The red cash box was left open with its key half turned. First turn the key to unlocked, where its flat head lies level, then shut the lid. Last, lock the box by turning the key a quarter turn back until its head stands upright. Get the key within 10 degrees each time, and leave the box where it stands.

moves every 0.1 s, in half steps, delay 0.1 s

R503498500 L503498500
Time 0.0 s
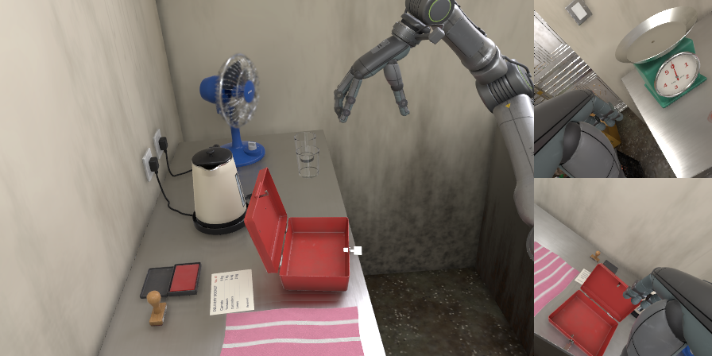C529 R549601496500600500400500499114t518487647i525624648m505625649r485625645l467623622e633603522 L539631258500600500600500501114t518513647i525376648m505376649r485375645l467377622e642576219

hold
Ri501500500r500488501l500497501
Ri502500500m502500500r500451492l502474508
Ri503500500r502431465l507437495 L502500497
Rm502500500r503443437l509429461
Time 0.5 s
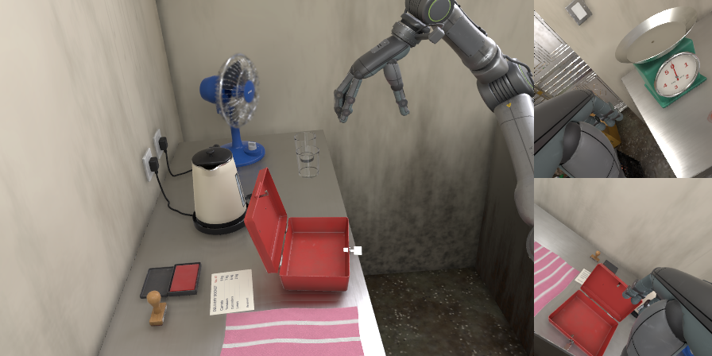C529 R549600496500600500400500499114t518487647i527624649m506625649r485573633l469589630e633602522 L539631258500600500600500501114t518513647i525376648m505376649r485375645l467377622e642576219

Rr503475446l506456446
Rl501489459
Rl500501485
Rr500500498l500502495
R504496498l500501496e497500500 L503496500
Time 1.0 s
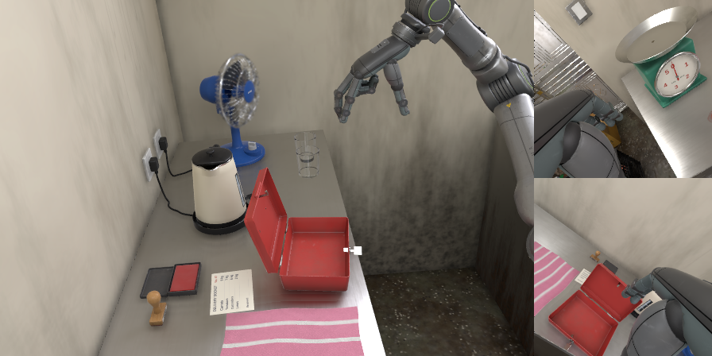C529 R549600496500600500400500499114t518487647i528624648m507625649r488548579l474546574e633602522 L539631258500600500600500501114t518513647i525376648m505376649r485375645l467377622e642576219

R504486498l501500498e497490500 L503486500e499486502
R504472498l501500498e497474500 L503472500e499472502
R503456500e505452496 L503456500e499456502
R503442500e520426485 L504442498e501444506
R503432500e532408476 L504434498e503438510
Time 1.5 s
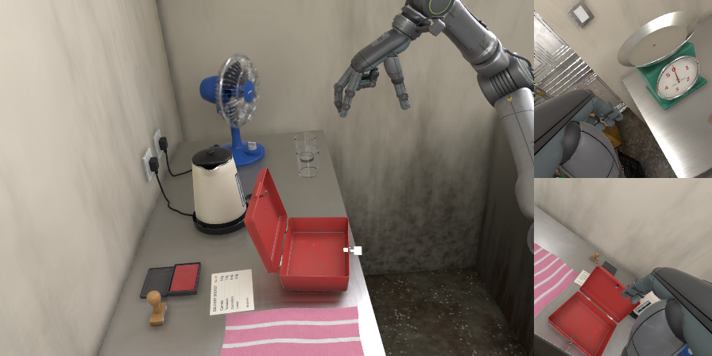C529 R549594496500600500400500499114t518487647i528624648m507625649r488548579l475547571e634595521 L539625258500600500600500501114t518513647i525376648m505376649r485375645l467377622e643570219

R504434498e524416480 L504436498e501440508
R502438497e511432491 L502442497e499442504
R502444497e499446502 L501446498e499444502
R500446500e496448502 L500446500e497444500
R501446498e496450502 L502446501e500444500
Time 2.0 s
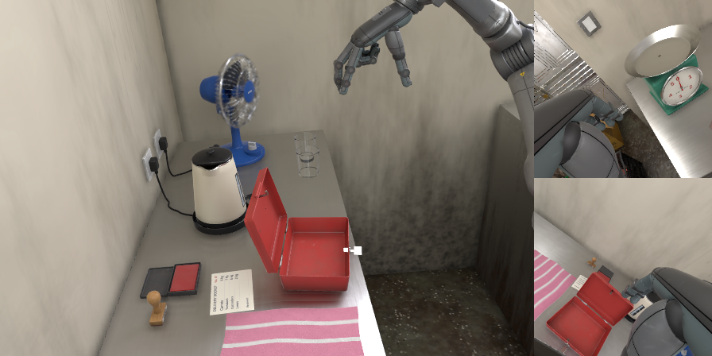C529 R549582496500600500400500499114t518487647i528624648m507625649r488548579l475547571e637580519 L539612258500600500600500501114t518513647i525376648m505376649r485375645l467377622e643558220

R503444500e496448502 L503446500e500446500
R504442498e501444498 L504444498e500444500
R504444498e499448502 L504444498e498446499
R504444498e501442498 L504442498e499444502
R503444500e500444500 L503444500e499444502
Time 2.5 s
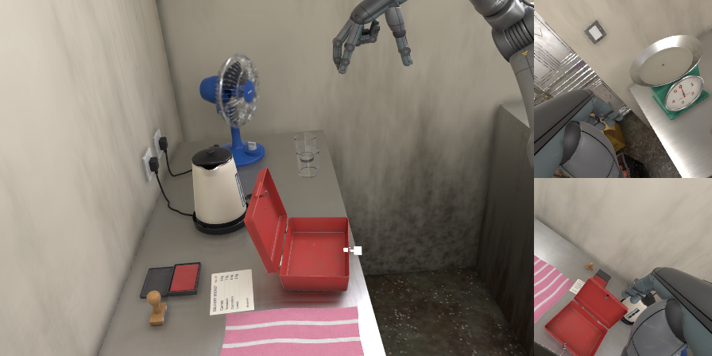C529 R549570496500600500400500499114t518487647i528624648m507625649r488548579l475547571e637569519 L539600258500600500600500501114t518513647i525376648m505376649r485375645l467377622e643546220

R503444500e500444500 L503444500e499444502
R503450500e489460509 L503450500e497448498
R504460498e466488525 L504462498e494456491
R502476497e468502521 L501478498
Re479504512 L501490498
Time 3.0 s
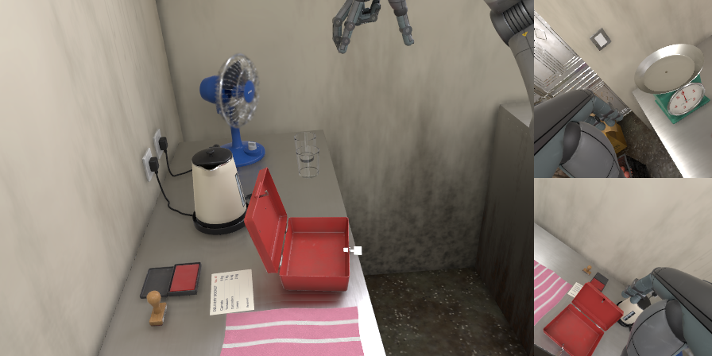C529 R549561496500600500400500499114t518487647i528624648m507625649r488548579l475547571e633563522 L539591258500600500600500501114t518513647i525376648m505376649r485375645l467377622e642536219

hold
hold
hold
R489514495504500501500t500502501i500495501m500498500
R470536491510502502500t500506501i500492501m500494500
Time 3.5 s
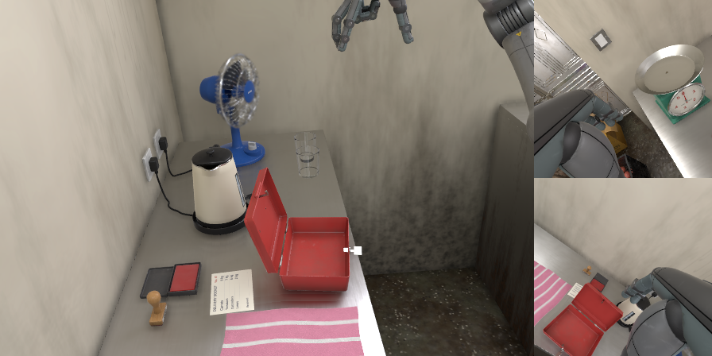C529 R548561495500600500400500499114t518487647i528622649m507624649r488548579l475547571e633563522 L539591258500600500600500501114t518513647i525376648m505376649r485375645l467377622e642536219

R444566482515502506500t500509501i500490500m500491500
R429586479520504509500t500511501i500490500m500490500e466526513
R421600476524502512500t500509500i500490500m500490500e461534514
R423606477524502514500i500490500m500489500e472522512
R427606475523500516500i500490500m500489500e466536513
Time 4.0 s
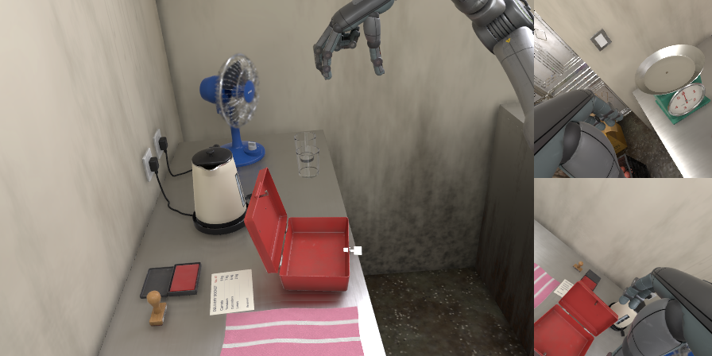C529 R534579493495599514400495501087t518502650i528605649m507609649r488548579l475547571e626567524 L539591258500600500600500501114t518513647i525376648m505376649r485375645l467377622e642536219

R430608478521500519500t500501498i500490500m500489500e468536514
R435606481518498520500t500505500i500489500m500490500e474534513
R442604486518498520500t500508500i500489500m500489500e489522505
R451598490515496520500t500510500i500489500m500489500e500502500
R460590491513494519500t500511500i500489500m500489500
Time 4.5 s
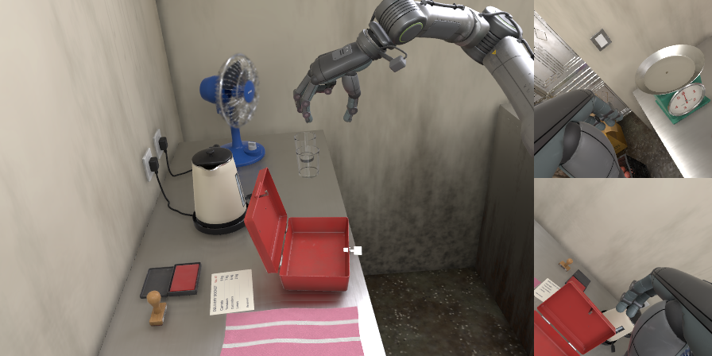C529 R519601490482594528402482499062t518509648i528588649m507591649r488548579l475547571e622572526 L539591258500600500600500501114t518513647i525376648m505376649r485375645l467377622e642536219

R467582491511494520500t500511500i500494500m501490500e497512505
R470582494511492520500t500511500i500495500m501495500e499504502
R472586495511490520500t500511500i500498500m500496500e500506503
R476588500509490521500t500511500e498520506
R480584501508490523500t500504499i500497499m500496499r500500499e498530510
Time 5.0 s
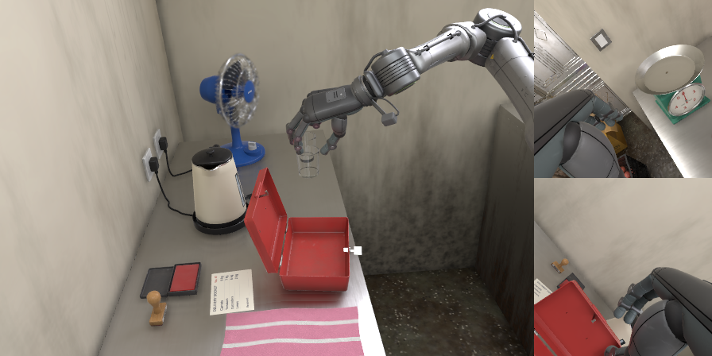C529 R512619489468589534405469491036t518527648i528580649m507580649r488548579l475547571e622575527 L539591258500600500600500501114t518513647i525376648m505376649r485375645l467377622e642536219

R487576505507490522500t499500500i500500499m500499500r500499500e499514502
R492572504508488520500t500501500i500501500r500500501e502540514
R497570505505488521500t500504500i500499500m500499500r500501500e505554513
R499574504505486521500t501517496i499492498m500493497r500501497l500500498e511578522
R503576510505486523500t500501500i500501500m500501500r500500499l500500501e520588524
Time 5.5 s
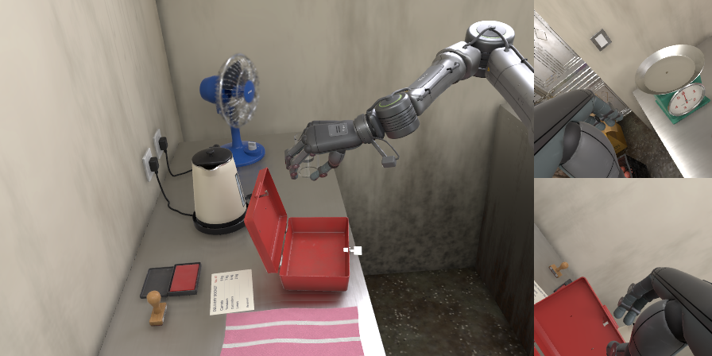C529 R508635490452581534412456482025t518534647i528576648m508577648r488548578l475547570e622583530 L539591258500600500600500501114t518513647i525376648m505376649r485375645l467377622e642536219

R511578508505484523500t500498501i500503501r500499501l500500501e531592522
R521578508506484526500
R533574506507484525500r500500501
R542570503509482526500
R549564503508482523500
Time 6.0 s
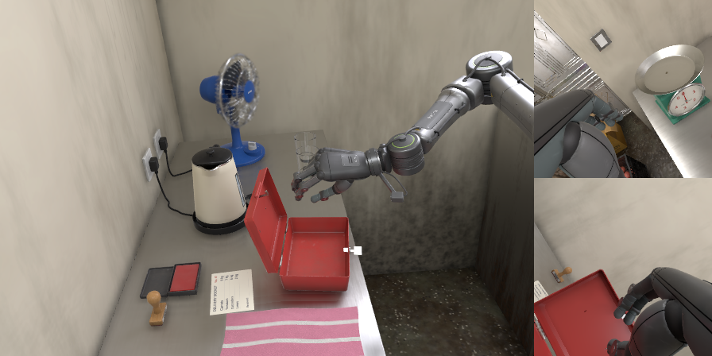C529 R510650491437571532423443471030t518532648i528579649m508580649r488548579l474547571e629600533 L539591258500600500600500501114t518513647i525376648m505376649r485375645l467377622e642536219

R557560503507482522500
R562556502508482520500
R568554501509482519500
R573554500508482516500
R575552501508482516500
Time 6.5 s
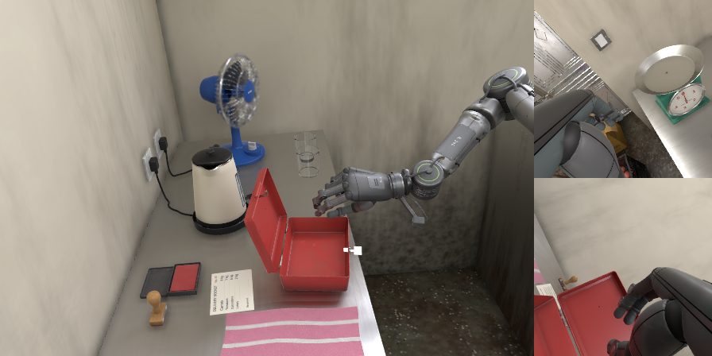C529 R523663492422557526438434458030t518532648i528579649m508580649r488548579l474547571e646613533 L539591258500600500600500501114t518513647i525376648m505376649r485375645l467377622e642536219

R578554501507482515500
R579556502508482513500
R580558505509482511500
R578556504509482511500
R579558502510482510500
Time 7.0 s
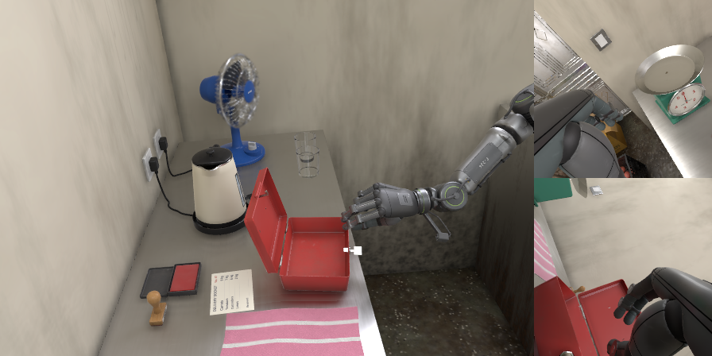C529 R540675492414547518451431446030t518532648i528579649m508580649r488548579l474547571e664623529 L539591258500600500600500501114t518513647i525376648m505376649r485375645l467377622e642536219

R579562499509482509500
R570556498508484506500
R556544498507488505500
R534524497505492503500
R516510499
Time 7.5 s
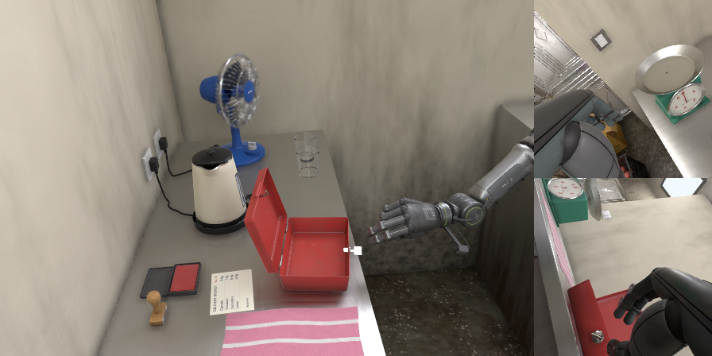C529 R553686492410542512460432438030t518532648i528579649m508580649r488548579l474547571e677632522 L539591258500600500600500501114t518513647i525376648m505376649r485375645l467377622e642536219

hold
hold
hold
hold
hold
hold
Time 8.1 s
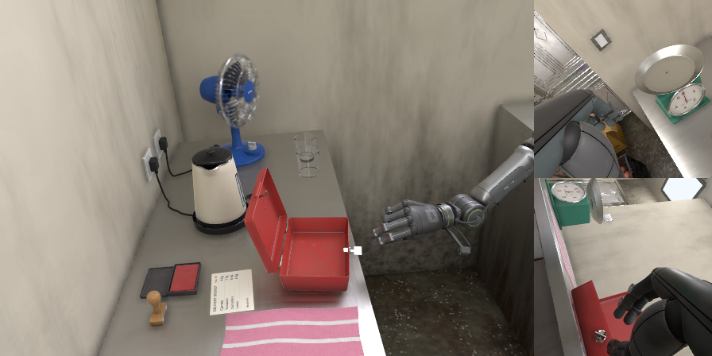C529 R553686492410542512461433438030t518532648i528579649m508580649r488548579l474547571e678632522 L539591258500600500600500501114t518513647i525376648m505376649r485375645l467377622e642536219

R503496500
hold
hold
hold
R481520489500498500500t500503500i500497500m500498500
R462542481t500505500i500495500m500495500
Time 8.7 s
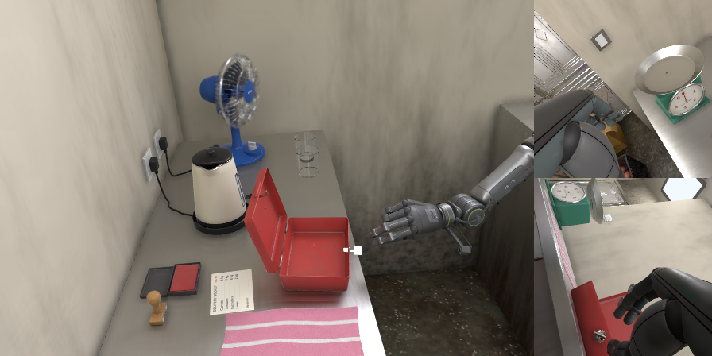C529 R553686492410542512461433438030t518532648i528579649m508580649r488548579l474547571e678631522 L539591258500600500600500501114t518513647i525376648m505376649r485375645l467377622e642536219

R450546484t500505500i500495500
R451530493t500504500i500495500m500495500
R460514501t500504500i500495500m500495500
R472506502t500504500i500495500m500495500
R482502502t499504500i500494500m500495500
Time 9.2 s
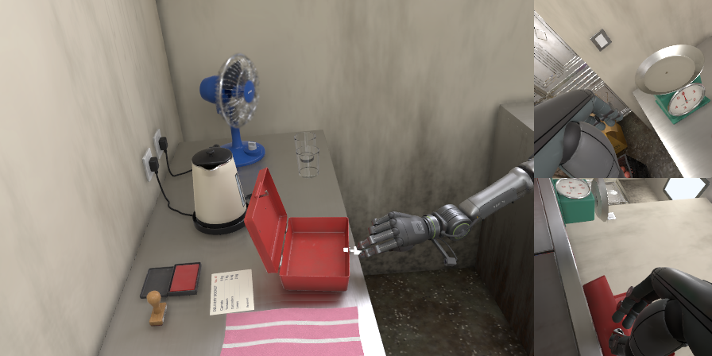C529 R544693490410542511461433437015t518539648i528571649m508572649r488548579l474547571e676650517 L539591258500600500600500501114t518513647i525376648m505376649r485375645l467377622e642536219

R490500500t499504500i500494500m500495500
Rt500504500i500494500m500495500
R498498499498500499500t500504500i500494500m500495500
R500498500487506501500t500505500m500495500
R498496499470514504500t500504499i500498499m500499499
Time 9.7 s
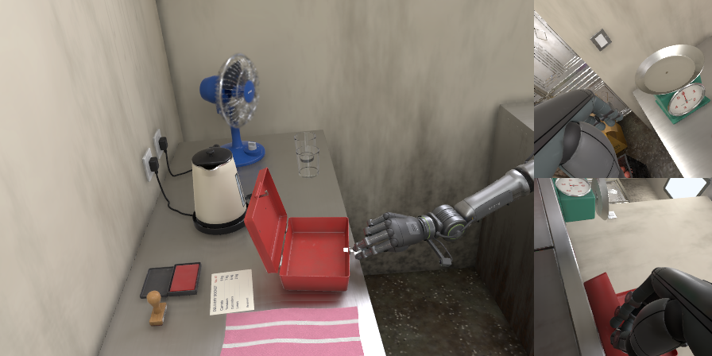C529 R542693490410543511460432439001t518544649i528562650m508564650r488548579l474547571e674652517 L539591258500600500600500501114t518513647i525376648m505376649r485375645l467377622e642536219

R501496498454522507500t501511496i499495497m499496497r500500497l501500497
R500496497441528507500t502518492i498493496m499492495r500500496
R500496497435532508500t503520492m499491495l501500497
R501494498433532509500m499489495r500500496l501501497
R501494498433532509500l501501497
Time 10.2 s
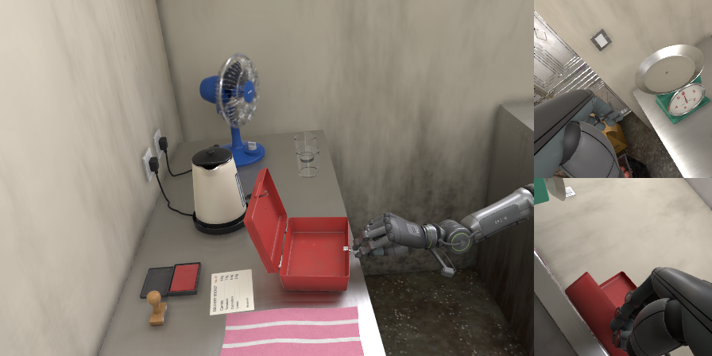C529 R541693490410542511456413479000t516546647i527558647m507565649r488548574l475547567e679667506 L539591258500600500600500501114t518513647i525376648m505376649r485375645l467377622e642536219

R500496500433532509500i499496499r500500497l500500497
R500496500433534509500t505519493r500501497l500500497
R502498501437532507500
R502498501455524505500t506516495i499496499m500490496r500501497l500501497
Rt506514495i500498499m500491495r500501497
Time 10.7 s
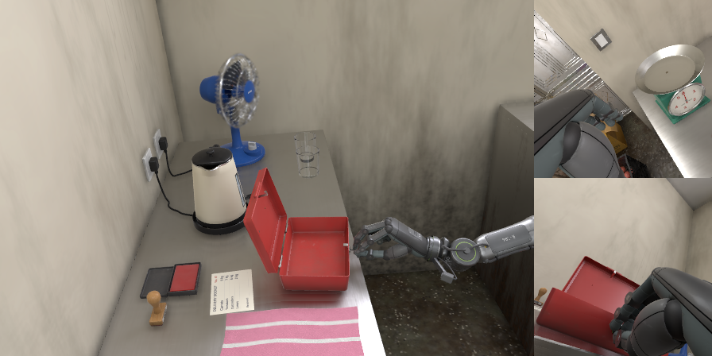C529 R541692490410542510462411526000t515546647i527558648m507565649r489548570l475548563e681679495 L539591258500600500600500501114t518513647i525376648m505376649r485375645l467377622e642536219

Rt507517494m500489494l500501498
Rt507519493i499498499m499488494r499501498l500501499
Rt507520493i499497499r499502499l500501499
hold
R504498501506496499500t504510497i500498499m499494497r500501500
R510498500520490497500t500499500i500501500m501500500r500499500l500499500
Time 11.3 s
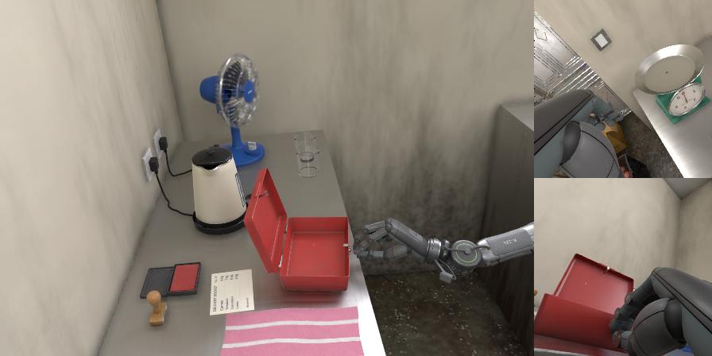C529 R541692490410542511464413532000t515546647i528558648m508566649r488550567l474550561e681682492 L539591258500600500600500501114t518513647i525376648m505376649r485375645l467377622e642536219

R524494497528488495500
R539490496527488492500i500501500m500501500r500499500
R546476501521492491500t500500499i500501500m500502500
R535458513518496485500t500499500
R508438520513498485500t501495501i500510501m500505500r500498503l501500502
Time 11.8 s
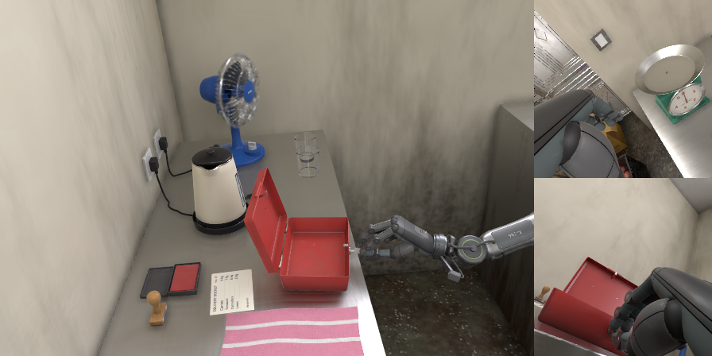C529 R547690490411544512458411515002t515544647i528560648m509567649r488549567l474549561e686669500 L539591258500600500600500501114t518513647i525376648m505376649r485375645l467377622e642536219

R473422518509500484500t502492501i500514501m499508500r500499507l501499506
R441418515506502485500t502489500i500516501m499510500l501499505
R419422511503504482500t502489500i500514501m499510500r500500504l501497504
R406430512502506480500t501488500i500512500m500510500r500500502l501498504
R396434512502508477500t501493500m500507500r500500502
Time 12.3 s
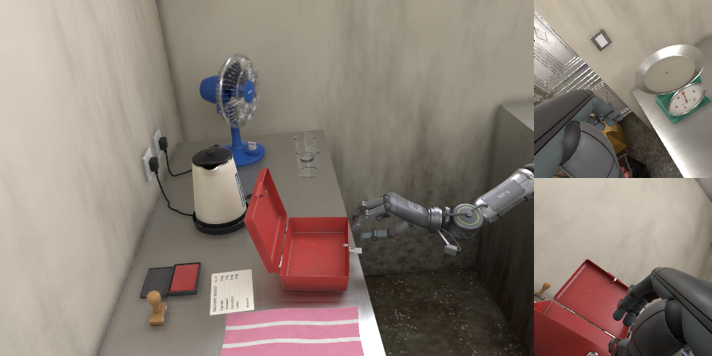C529 R538675494417554514447416510031t517531648i528580649m508580649r488548574l475546567e668646522 L539591258500600500600500501114t518513647i525376648m505376649r485375645l467377622e642536219

R391432512502508477500t500497500r500500502
R392430504500506476500r500500502l500501501
R397426501500506473500i500501500r500500503l500501501
R402424500498506472500l500501501
R410422503499506470500
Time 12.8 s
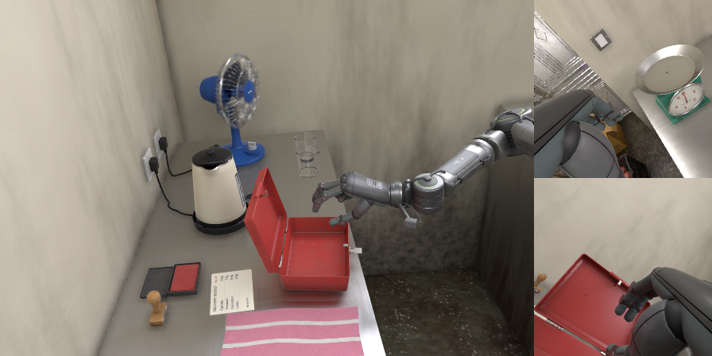C529 R516662496429568518433427513042t518526648i528585649m508585649r488548578l475546570e640632532 L539591258500600500600500501114t518513647i525376648m505376649r485375645l467377622e642536219

R416422504496506470500
R423422509496504470500
R428426508493502468500
R432428513491498467500
R432436516490496466500
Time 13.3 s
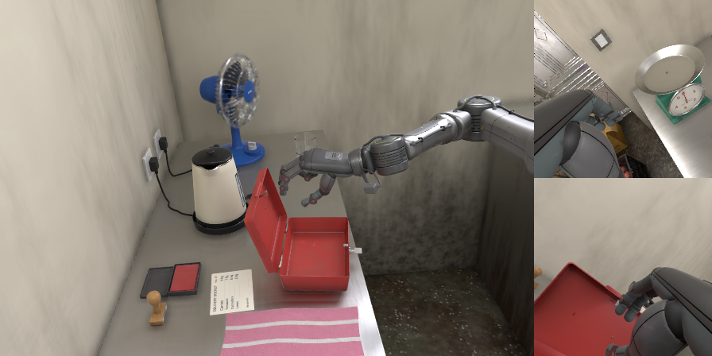C529 R500648498447583518418445517042t518526648i528586649m508585649r488548579l475547571e619625533 L539591258500600500600500501114t518513647i525376648m505376649r485375645l467377622e642536219

R431442522490494466500
R427458524488492465500
R420476527487488464500
R426496521485488465500
R441508517488488472500
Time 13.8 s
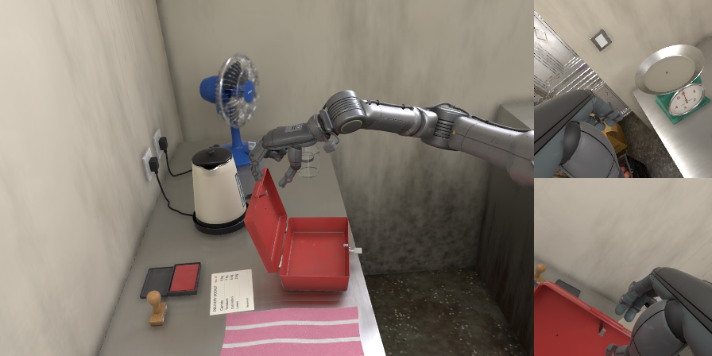C529 R485639503471595508406470516042t518526648i528586649m508585649r488548579l475547571e594633526 L539591258500600500600500501114t518513647i525376648m505376649r485375645l467377622e642536219

R464510509493494483500
R487506505499496492500
R500500500501500498500
hold
hold
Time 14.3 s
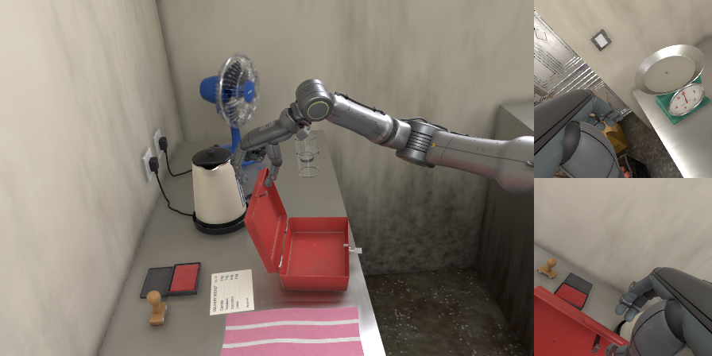C529 R479641504481598503403481513042t518526648i528586649m508585649r488548579l475547571e586636522 L539591258500600500600500501114t518513647i525376648m505376649r485375645l467377622e643536218

hold
R503526500500498500500
R507552500500498497500
R517568500
R529560501
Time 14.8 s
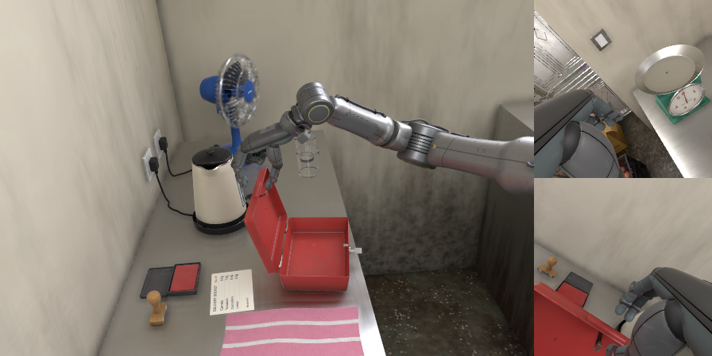C529 R479646504482598503403481513042t518526648i528586649m508585649r488548579l475547571e588639522 L539591258500600500600500501114t518513647i525376648m505376649r485375645l467377622e642536219

R547528496499502504500
R565496494501504508500
R584476488502508511500
R598474486506510512500i500499500
R601480485508516513500
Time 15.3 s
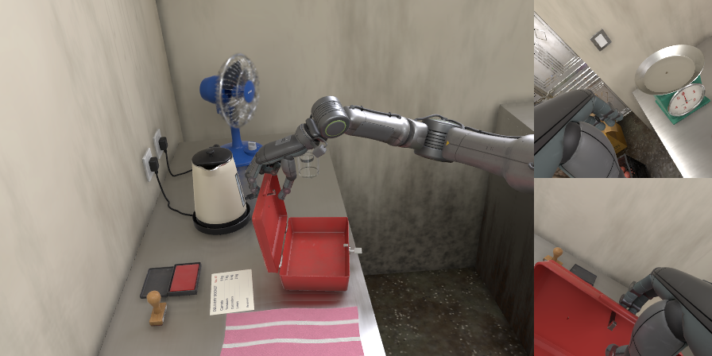C529 R490650504477597504404477515043t518526648i528586649m508586650r488548579l475547571e606629530 L539591258500600500600500501114t518513647i525376648m505376649r485375645l467377622e642536219

R595488486513518516500
R588506483513520519500m500499499
R583524480517520522500
R574530486516520526500
R562524495517518532500
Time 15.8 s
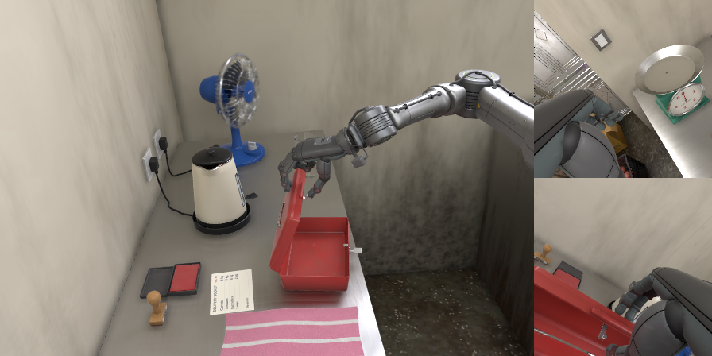C529 R509651501466592518411462525042t518526648i528586649m508585649r488548579l475547571e623607534 L539591258500600500600500501114t518513647i525376648m505376649r485375645l467377622e642536219

R553522508512512535500
R547526513506506536500
R547532509502498536500
R548534497501490533500t500502500
R548528485504480532500
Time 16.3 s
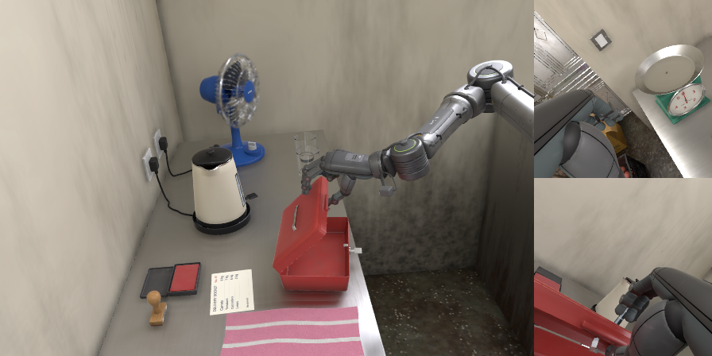C529 R518656502445580525425440527043t518525648i528586649m508585649r488548579l475547571e634606534 L539591258500600500600500501114t518513647i525376648m505376649r485375645l467377622e642536219

R542522476509472529500
R539532479508472527500
R545550488503476527500t501503499
R546566498499482526500
R540568499499486526500
